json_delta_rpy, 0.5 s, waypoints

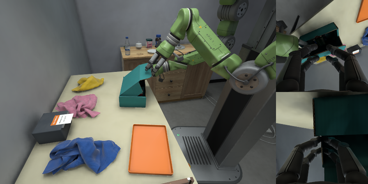R 485 -128 829, 96 -3 -29, 3 100 1, 0, tips 18 -6 146, 18 6 146, -18 7 146, -18 -5 146. L 417 -17 907, 51 -2 -86, 35 92 18, 22, tips 18 18 146, 18 -20 147, -18 -14 145, -18 20 147. Base. Camera 473 572 1179, 2 -82 -57, -100 -2 0

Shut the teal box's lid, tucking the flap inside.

{"right": {"position": {"x": 1.2, "y": -0.1, "z": 1.2}, "rotation": {"roll": 0.2, "pitch": 0.2, "yaw": -0.1}, "thumb": {"thumb_x": 0.0, "thumb_y": 18.7, "thumb_z": -10.9}, "index": {"index_x": 0.0, "index_y": -27.0, "index_z": -16.0}, "middle": {"middle_x": 0.0, "middle_y": -31.5, "middle_z": -19.9}, "ring": {"ring_x": 0.0, "ring_y": 29.2, "ring_z": -18.0}}, "left": {"position": {"x": 4.7, "y": -0.8, "z": 14.1}, "rotation": {"roll": 0.6, "pitch": 2.2, "yaw": 0.0}, "grip": 0.20, "thumb": {"thumb_x": -0.2, "thumb_y": 3.4, "thumb_z": 1.2}, "index": {"index_x": 0.0, "index_y": 0.7, "index_z": 0.0}, "middle": {"middle_x": 0.0, "middle_y": -13.5, "middle_z": 3.4}, "ring": {"ring_x": 0.0, "ring_y": 1.2, "ring_z": -0.6}}, "base": {"forward": 0.1, "left": 0.0, "turn_left": 0.0}}
